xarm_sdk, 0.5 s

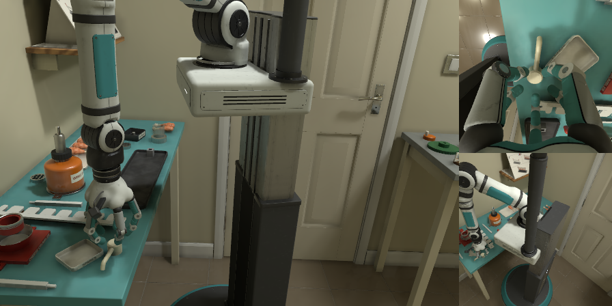R 351 199 56, 0 0 -100, 40 -92 0, 47, tips 0 -31 146, 29 -10 146, 19 26 146, -18 25 146, -30 -10 146. Base. Camera 272 965 591, -23 -89 -40, -97 23 5
arm.set_servo_cartesian([351.2, 198.7, 56.3, 179.8, 0.2, 23.7])
arm.set_gripper_position(253)
arm.move_thumb(0.0, -31.5, 146.3)
arm.move_index(29.5, -9.6, 146.4)
arm.move_middle(18.6, 25.8, 146.1)
arm.move_ring(-18.2, 25.3, 146.3)
arm.move_little(-30.1, -9.9, 146.5)
base.move(0.0, 0.0, 0.0)

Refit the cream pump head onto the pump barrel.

arm.set_servo_cartesian([351.0, 198.4, 52.6, 179.8, 0.1, 23.7])
arm.set_gripper_position(172)
arm.move_thumb(0.0, -29.0, 146.2)
arm.move_index(27.8, -9.0, 146.5)
arm.move_middle(17.4, 23.5, 146.0)
arm.move_ring(-16.9, 23.5, 146.6)
arm.move_little(-27.6, -9.1, 146.6)
base.move(-0.1, 0.1, 0.0)
